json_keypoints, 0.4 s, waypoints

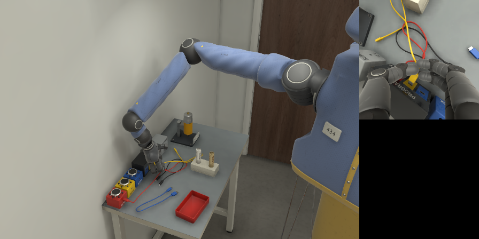R 358 -773 48, -39 -8 -92, 55 78 -30, 0, tips 0 -12 159, 15 3 160, -15 9 159. Base. Camera 1133 430 1243, -50 -67 -54, -79 61 -2
{"arm": {"points": [404.4, -763.4, 158.3, 352.4, -780.9, 51.1, 363.5, -765.4, 45.1], "thumb": [0.0, -11.8, 158.5], "index": [15.2, 2.8, 159.7], "middle": [-15.2, 9.3, 159.1]}, "base": [0.0, 0.0, 0.000]}

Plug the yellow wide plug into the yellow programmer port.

{"arm": {"points": [407.6, -770.3, 149.6, 355.4, -788.0, 42.6, 366.4, -772.5, 36.5], "thumb": [0.0, -8.4, 156.5], "index": [15.2, 1.2, 158.9], "middle": [-15.2, 7.3, 159.0]}}
